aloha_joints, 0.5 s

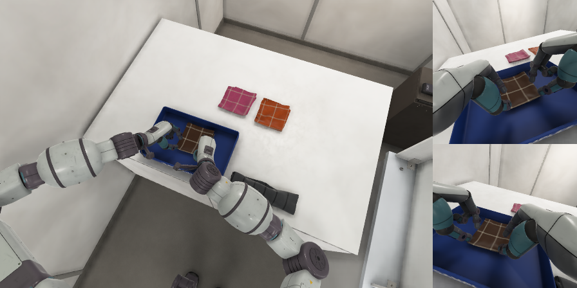R joints 82 10 -69 106 18 -79 81, 680 264 877, 8 39 -92, 99 8 12, 12, tips 22 36 153, 23 80 155, 9 55 93. L joints 107 83 -96 118 54 -30 64, 671 370 873, 13 -37 -92, -99 -7 -11, 11, tips 21 -36 153, 23 -80 155, 9 -54 92. Torso joints 408. Base. Camera 419 6 1847, 30 20 -93, 45 -89 -4
[1.862, 1.456, -1.681, 2.059, 0.947, -0.519, 1.112, 0.09, 0.021, -0.036, 0.153, 0.023, -0.080, 0.155, 0.009, -0.054, 0.092, 1.425, 0.179, -1.198, 1.845, 0.311, -1.377, 1.410, 0.10, 0.022, 0.036, 0.153, 0.023, 0.080, 0.155, 0.009, 0.055, 0.093, 0.408, 0.000, 0.000, 0.000]

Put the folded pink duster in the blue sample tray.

[1.876, 1.458, -1.670, 2.061, 0.996, -0.545, 1.076, 0.09, 0.021, -0.036, 0.153, 0.023, -0.080, 0.155, 0.009, -0.053, 0.092, 1.436, 0.174, -1.186, 1.845, 0.334, -1.396, 1.400, 0.10, 0.022, 0.035, 0.153, 0.023, 0.081, 0.155, 0.009, 0.055, 0.093, 0.408, 0.000, 0.000, 0.000]
